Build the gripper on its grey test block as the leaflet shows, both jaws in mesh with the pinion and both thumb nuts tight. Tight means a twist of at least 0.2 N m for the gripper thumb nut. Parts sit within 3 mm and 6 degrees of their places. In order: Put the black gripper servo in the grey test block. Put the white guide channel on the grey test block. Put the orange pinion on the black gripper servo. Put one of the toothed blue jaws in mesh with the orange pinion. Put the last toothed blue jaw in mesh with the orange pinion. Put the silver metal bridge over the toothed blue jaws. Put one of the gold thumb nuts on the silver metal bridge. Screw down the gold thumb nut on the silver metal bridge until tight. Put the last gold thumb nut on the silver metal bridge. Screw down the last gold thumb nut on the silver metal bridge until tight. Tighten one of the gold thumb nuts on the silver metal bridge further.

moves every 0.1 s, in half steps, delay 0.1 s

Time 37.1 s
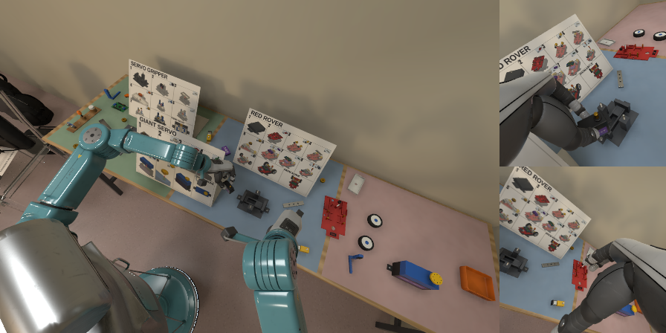C559 R529632276500600500565500576096t515488623i521606624m504606625e527625200 L497683334523594473424499435007t515470625i515440626m506456564e396644348

L573568508502462499500
L572574506502462499500e583532451
L570580505501464497500e580538446
L554586504501472497500e563546452
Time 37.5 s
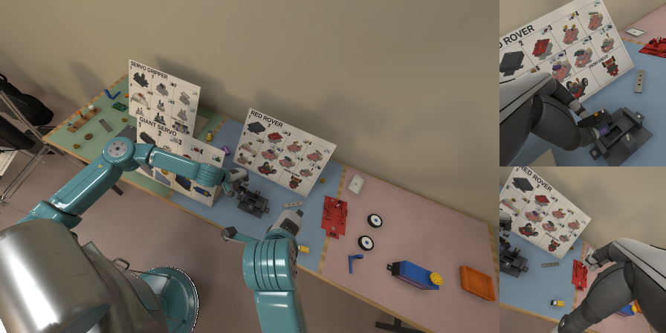C559 R529632276500600500565500576096t515488623i521606624m504606625e527625200 L513697336529594480445499417007t515470625i515440626m506456564e413650339

L536588504502482499500e545550461
L517578503502490499500e526544476
L505560502
L500532500
